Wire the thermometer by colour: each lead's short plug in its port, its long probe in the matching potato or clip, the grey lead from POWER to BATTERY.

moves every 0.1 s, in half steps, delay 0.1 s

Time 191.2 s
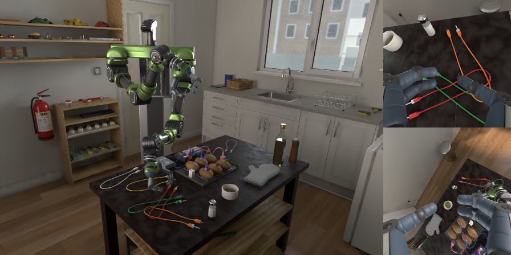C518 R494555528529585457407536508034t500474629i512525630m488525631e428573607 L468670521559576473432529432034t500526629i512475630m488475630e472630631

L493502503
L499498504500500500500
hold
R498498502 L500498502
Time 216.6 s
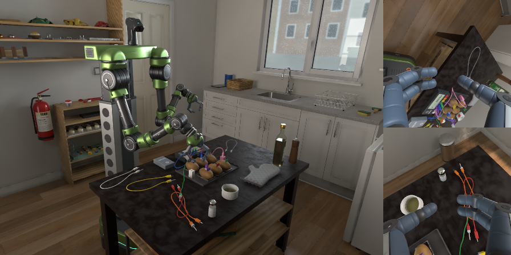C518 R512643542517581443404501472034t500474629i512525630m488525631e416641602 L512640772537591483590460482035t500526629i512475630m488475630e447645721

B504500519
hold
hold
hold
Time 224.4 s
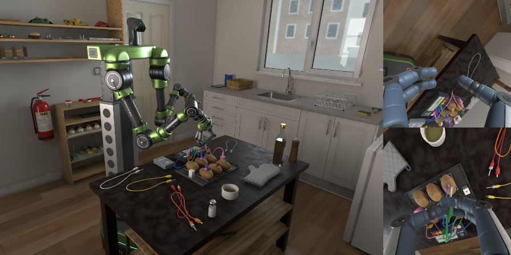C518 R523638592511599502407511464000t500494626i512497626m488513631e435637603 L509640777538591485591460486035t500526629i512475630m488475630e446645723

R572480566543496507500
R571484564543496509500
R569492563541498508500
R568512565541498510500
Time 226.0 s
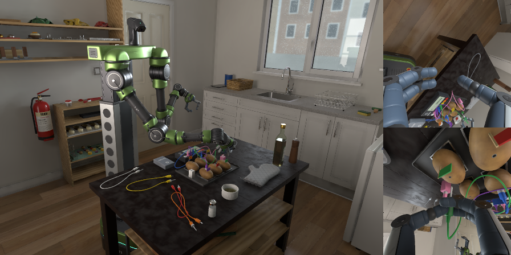C518 R554665624502578563402514485000t500494626i512497626m488513631e451627603 L509640777538591485591460486035t500526629i512475630m488475630e446645723

hold
hold
hold
R496496497
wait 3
R504510499
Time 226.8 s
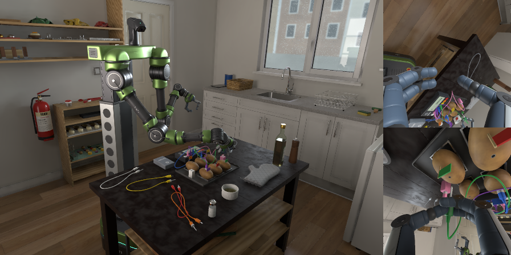C518 R554665623502578563402514485000t500494626i512497626m488513631e451627603 L509640777538591485591460486035t500526629i512475630m488475630e446645723

R508520500
R508518500t500515489i500492494
hold
hold
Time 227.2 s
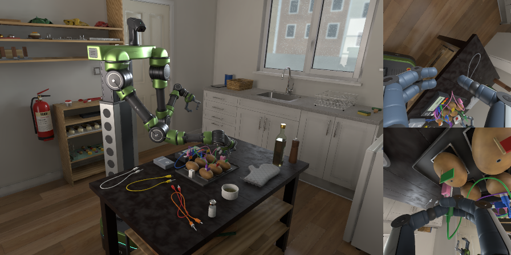C518 R556668623501578563402514485000t500494626i512497626m488513631e453626603 L509640777538591485591460486035t500526629i512475630m488475630e446645723

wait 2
R497508495499500496500
R495514493497500493500
R495516495497500493500
R496510499
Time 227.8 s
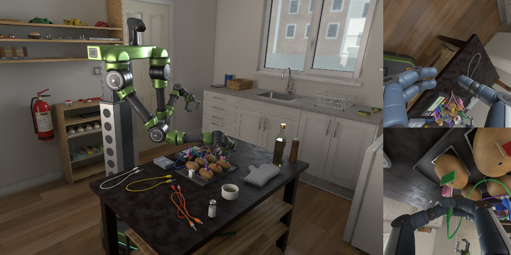C518 R556669623503578562402516485000t500494626i512497626m488513631e452627602 L509640777538591485591460486035t500526629i512475630m488475630e446645723

R497508504
R497506505
R497504505
R497504504
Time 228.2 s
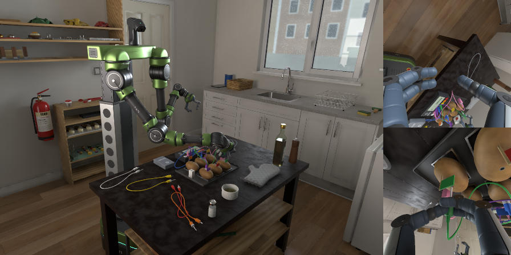C518 R556671623504579561403517485000t500494626i512497626m488513631e451627603 L509640777538591485591460486035t500526629i512475630m488475630e446645723

R498504502
R496506497
R495508497
R495510497
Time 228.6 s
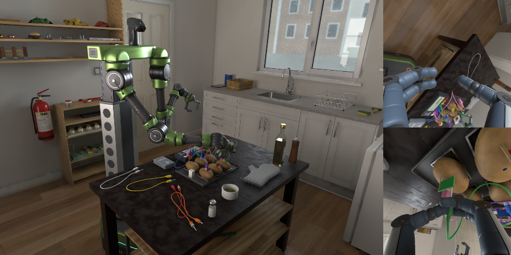C518 R556672624504579561403517485000t500494626i512497626m488513631e451627603 L509640777538591485591460486035t500526629i512475630m488475630e446645723

R495510497
hold
hold
hold
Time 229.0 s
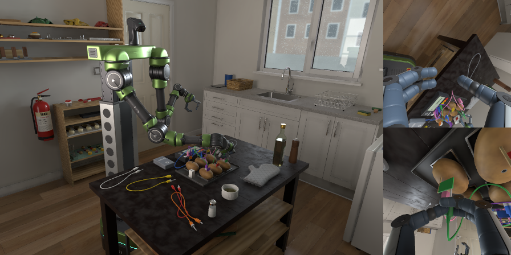C518 R555672623504579562403518485000t500494626i512497626m488513631e451627603 L508640777538591485591460486035t500526629i512475630m488475630e446645723

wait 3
R496508499
R496506499
R496510499
R496514499
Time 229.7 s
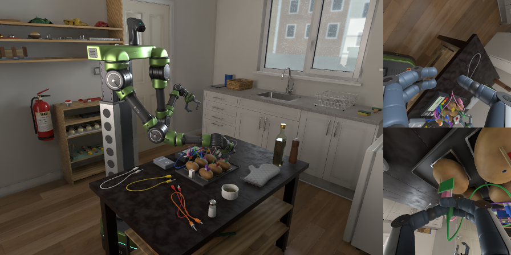C518 R556672623504579562403517485000t500494626i512497626m488513631e451627603 L509640777538591485591460486035t500526629i512475630m488475630e446645723

R496516499
R496520497i500492495m500482490
hold
hold
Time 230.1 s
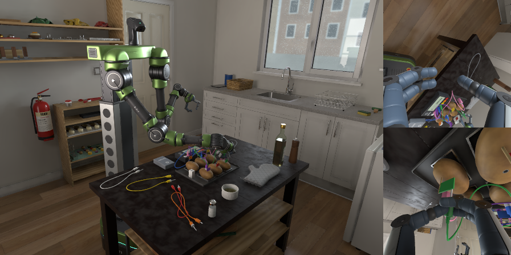C518 R556673623505578562403518485000t500494625i512497626m488513630e452627603 L508640778538591485591460486035t500526629i512475630m488475630e446645723

hold
R496506499500500500500
R496494499
R498484502500500498500
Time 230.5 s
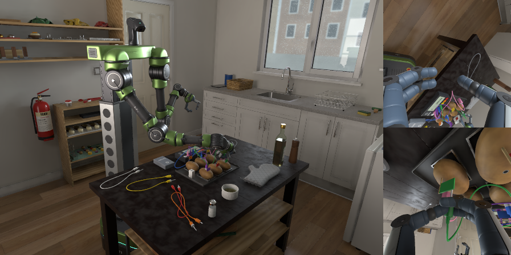C518 R556673623505579562403517485000t500494625i512497626m488513631e452627603 L509640777538591485591460486035t500526629i512475630m488475630e446645723

R498476502
R500474502502500502500
R499480504502500509500
R502488502
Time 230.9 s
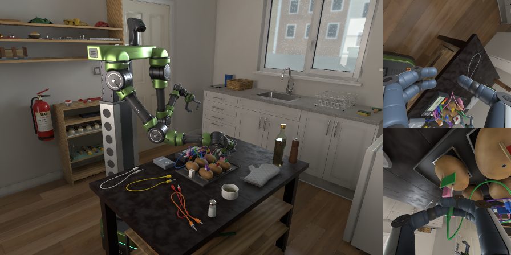C518 R556670624504578562403517485000t500494626i512497627m488513631e451628603 L509640777538591485591460486035t500526629i512475630m488475630e446645723

hold
hold
hold
hold
R495506495
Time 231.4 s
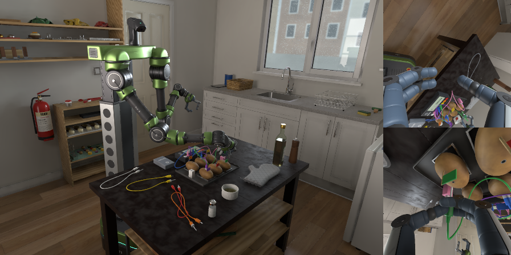C518 R556669624502578562402514485000t500494626i512497627m488513631e453626603 L509640777538591485591460486035t500526629i512475630m488475630e446645723

R495514493
R495516495
R496510501
R495506505
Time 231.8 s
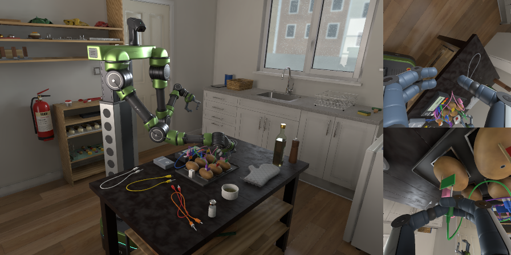C518 R556671623502578562402514485000t500494626i512497627m488513631e453626602 L509640777538591485591460486035t500526629i512475630m488475630e446645723

R496504507
R497504505
R497504504
R496504499
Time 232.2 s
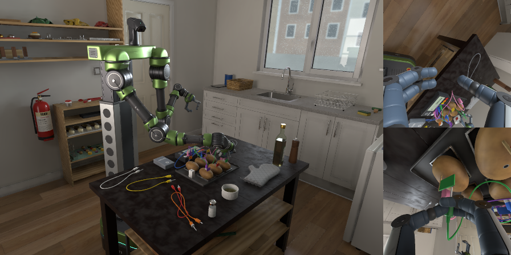C518 R556672624502578562402514485000t500494626i512497627m488513631e453626603 L509640777538591485591460486035t500526629i512475630m488475630e446645723

R497506495
R495508493
R494510491
R493510493
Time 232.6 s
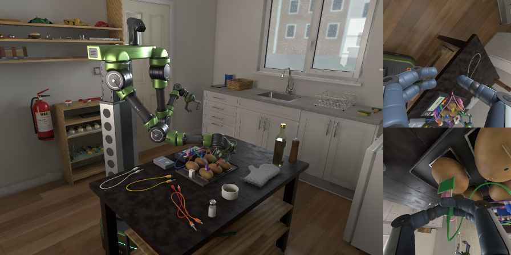C518 R556673624502578562402514485000t500494626i512497627m488513631e453626603 L509640777538591485591460486035t500526629i512475630m488475630e446645723

hold
hold
hold
hold
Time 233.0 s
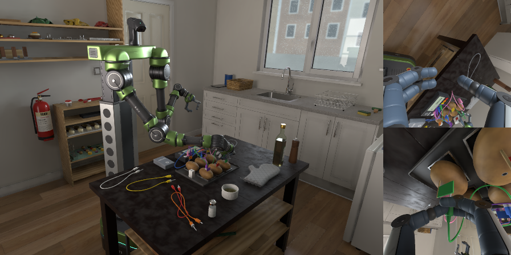C518 R555674623502578563402514485000t500494626i512497627m488513631e452627603 L509640777538591485591460486035t500526629i512475630m488475630e446645723

hold
hold
R496508497t500516488i500491494m500480489
R496518499
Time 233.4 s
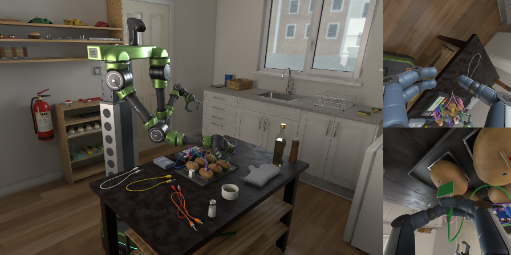C518 R555674623502578563402514485000t500494626i512496627m488513631e452627603 L509640777538591485591460486035t500526629i512475630m488475630e446645723

R496526499
R496532499
R496532499t500517487i500491493m500480488
R496530499
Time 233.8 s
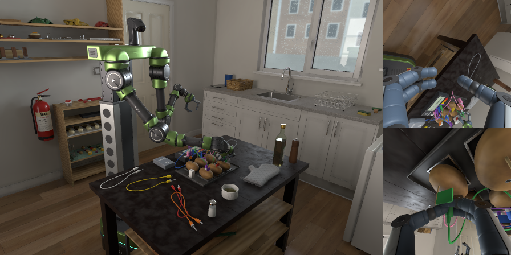C518 R556677623502578563402515485000t500494626i512496627m488513631e453626602 L509640777538591485591460486035t500526629i512475630m488475630e446645723

R494532499
R494534499
hold
R494522499
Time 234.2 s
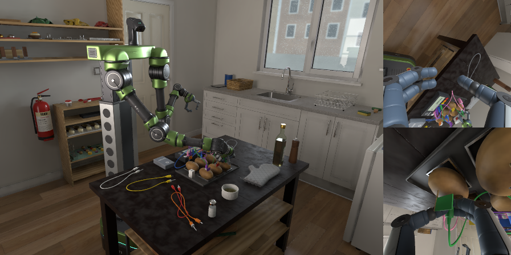C518 R556680623502578563402515485000t500494625i512496626m488513631e454625602 L508640777538591485591460486035t500526629i512475630m488475630e446645723

hold
hold
R496506499 L502488490502502500500
R496500499t500513492i500494496m500484492 L508478481506506499500
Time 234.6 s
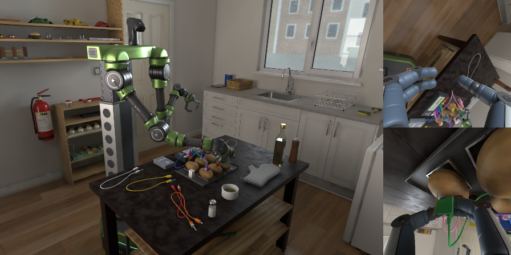C518 R556680623502578562402515485000t500494625i512496626m488513631e454625602 L508640777538591485591460486035t500526629i512475630m488475630e446645723

R498498500t500504498i500498499m500494498 L513466468508508500500
R496496499t500499500i500500499m500501500 L518460455508512502500
R495488495t500498500i500501500m500502500 L525458430505518505500
R494474491t500497499i500502499m500503499 L532460406500524508500
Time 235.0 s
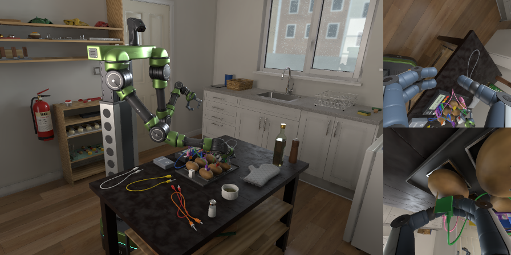C518 R556680623502578562402514485000t500492626i512497627m488514632e454626602 L511634771537592487590461479035t500526629i512475630m488475630e447645723

R493456482t500497499i500503499m500503499 L535472389494528511500
R493440476t500488502i500515501m500510499 L535482381489530514500
R490420467t500484503i500521503m500512499 L529496377487530516500
R488400459t500487503i500521504m500507500 L526504375486528518500
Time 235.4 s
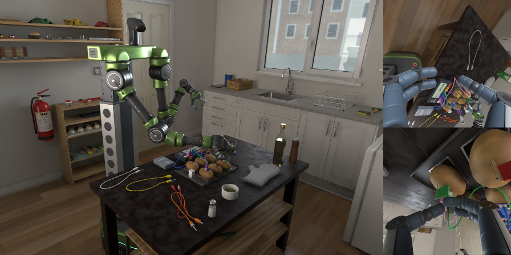C518 R555670619502578562402514485017t500482627i512509627m488523631e452627601 L519630750525594477588468464035t500526629i512475630m488475630e450645723

R491386453500500498500t500492502i500515503m500502500 L520512373488528520500
R496382450499502496500i500509502 L516514373490526520500
R506386442496506491500 L512518372496526520500
R510394431494508489500 L508522371503526517500
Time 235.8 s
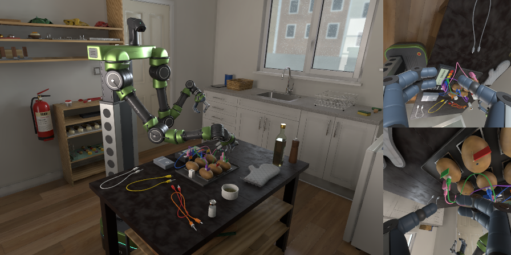C518 R554653612504578562402516486033t500474629i512523630m488525631e452626598 L522632730511595470585475453035t500526629i512475630m488475630e452645721

R516402422495510487500 L502524370509528514500
R518406414495512485500 L498526371514530513500
R518408412493512484500 L492526372520532510500
R521408410493512484500 L486528372524532505500
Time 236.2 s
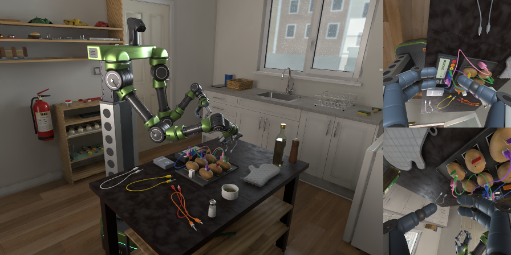C518 R558636598515580558403524492033t500474629i512524631m488525631e455623593 L523636708497597475577487438035t500526629i512475630m488475630e452645717

R520410412493512484500 L481526374527532497500
R520410412493512484500 L477524375528532492500
R518410412491514484500 L474522378527532487500
R521410410491514484500 L469520381524532483500
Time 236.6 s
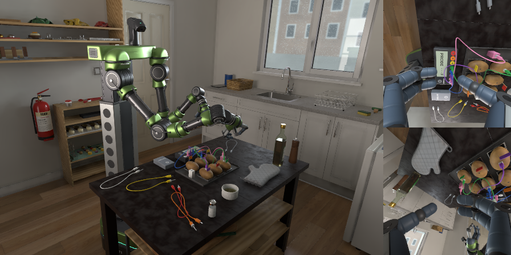C518 R562620582526580554405533498033t500474629i512524631m488525631e458617586 L520641686494600493563498423035t500526629i512475630m488475630e450646713

R520412412491514484500 L467520383521530478500
R520410412493512482500 L465520384520530473500
R520412412493512484500 L462520386518530473500
R520410412493512484500 L458520387516530473500
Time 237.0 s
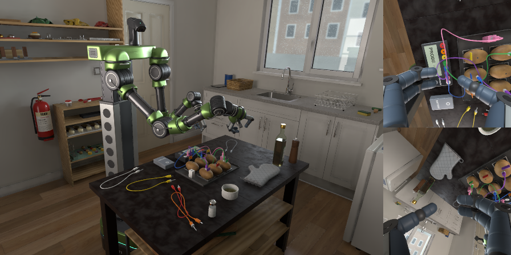C518 R566605566538579547409542503033t500474629i512524631m488525631e462610578 L515645665507599508548503412035t500526629i512475630m488475630e447646711

R520410412491514484500 L454520386514532470500
R520410412491514482500 L452522388512532470500
R520412412491514482500 L445524389510532469500
R518410414491512484500 L441528388510530471500
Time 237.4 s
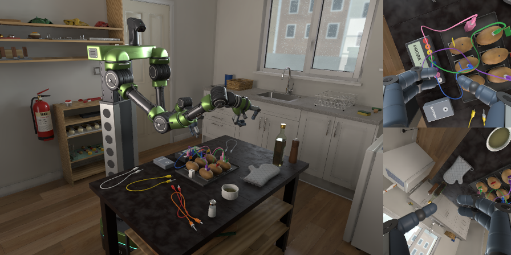C518 R571589550549577540414551508033t500474629i512524631m488525631e465600571 L508649646527595514532505405035t500526629i512475630m488475630e446646710

R520410414493512484500 L439532389510530471500
R520410414493514484500 L437534391510528471500
R520410414491514484500 L432538396512528474500
R519412416491514484500 L429542400512528474500
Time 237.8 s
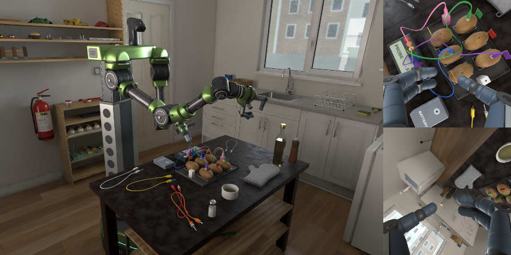C518 R575572532560573532421560512033t500474629i512524631m488525631e467585561 L497655623548587515514509401035t500526629i512475630m488475630e445646706

R517422428493512484500 L426546403511526476500
R512438441495510487500 L425550407513526476500
R507460465 L423556410515524479500
L423564417517524479500
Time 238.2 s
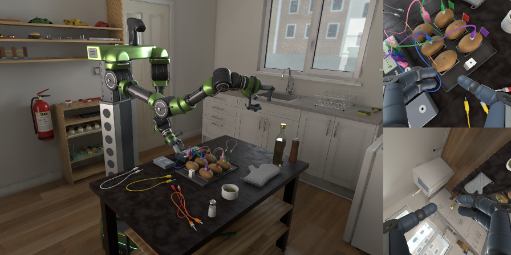C518 R578561521567569526426566515033t500474629i512524631m488525631e468576557 L486662608561578514502516401035t500526629i512475630m488475630e444645700

L424572425518522481500
L428578432520520484500
L438574446521518488500
L453566462518514491500
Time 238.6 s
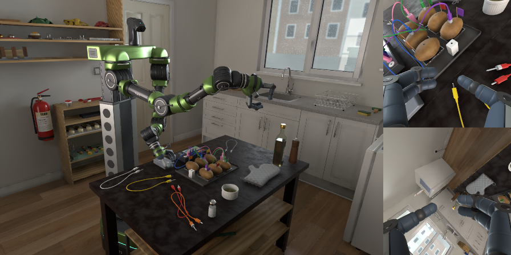C518 R579560520568569525427567515033t500474629i512524631m488525631e468574557 L473675594571569515492528404035t500526629i512475630m488475630e441643690

L471542480
L487520493504504499500
hold
hold
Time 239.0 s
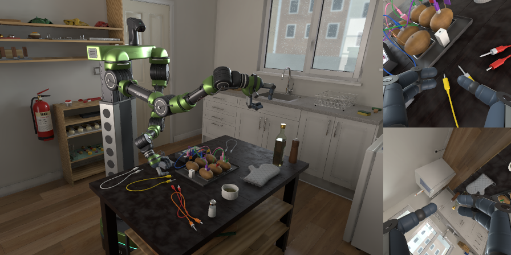C518 R579560520568569525427567515033t500474629i512524631m488525631e468574557 L469682590574566516488535407035t500526629i512475630m488475630e439641684

hold
hold
hold
R499498506 L501498504
R498496508
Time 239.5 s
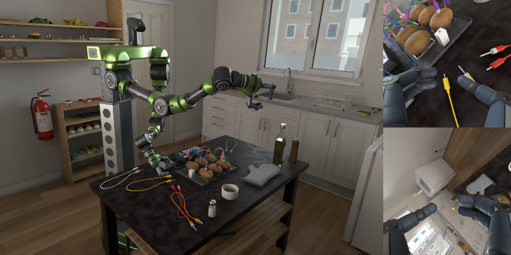C518 R579560520568569525427567515033t500474629i512524631m488525631e468574557 L469682590574566515488535407035t500526629i512475630m488475630e439641684

hold
hold
hold
hold
L498512508t500495500i500504500m500505500
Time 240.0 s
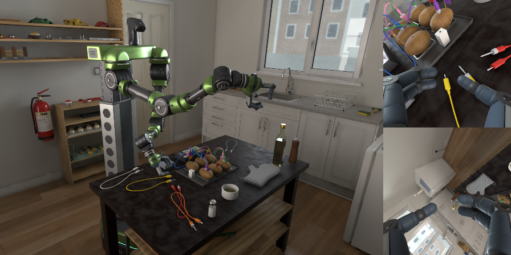C518 R579560521568569525427567515033t500474629i512524631m488525631e468574557 L469682591574566515488535407035t500526629i512475630m488475630e439641684

L497526514
L496536520498500498500t500495500i500504500
L496536520t500496500i500504500m500504500
L497536516t500495497i500504499m500504499
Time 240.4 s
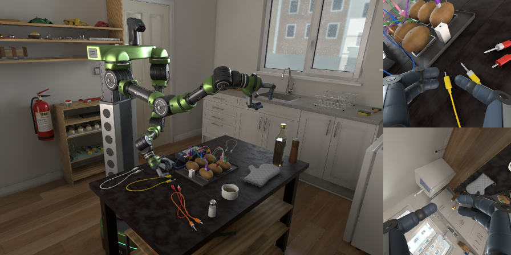C518 R579560520568569525427567515033t500474629i512524631m488525631e468574557 L469686593574565515488535407026t500521629i512479630m488479630e439642686

L498536510t500498500i500502500m500502500
L499528504t500494498i500504499m500504499
L499520504t500499502i500502501m500502501
L500512502t500496501i500504501m500504501
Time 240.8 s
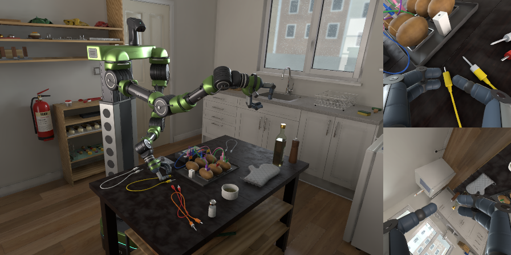C518 R579560520568569525427567515033t500474629i512524631m488525631e468574557 L468693594574565515489535407016t500516628i512483630m488483630e439642687

Lt500497501i500504501m500504501
L500504502t500495500i500505500m500505500
Lt500495500i500505500m500505500
L500502502t500496501i500505500m500505500
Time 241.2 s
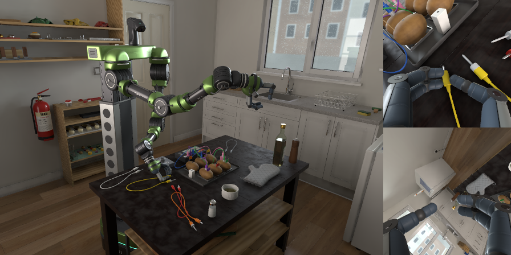C518 R579560521568569525427567515033t500474629i512524631m488525631e468574557 L468694594574565515489535407007t500512629i512488630m488487631e439642687

Lt500500501i500505500m500501500
Lt500501500i500505500
Li500505500
Lt500493496i500503498m500505498
